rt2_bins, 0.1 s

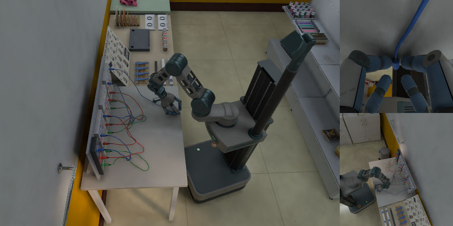R 302 -211 826, -50 34 -80, -86 -27 42, 30, tips 0 -24 157, 24 0 157, 0 25 157, -26 0 158. Base. Camera 753 764 2189, -23 -57 -79, -94 33 4

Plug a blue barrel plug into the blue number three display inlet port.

0 128 128 128 128 128 128 236 128 130 127 124 128 126 128 124 126 132 128 126 128 128 128
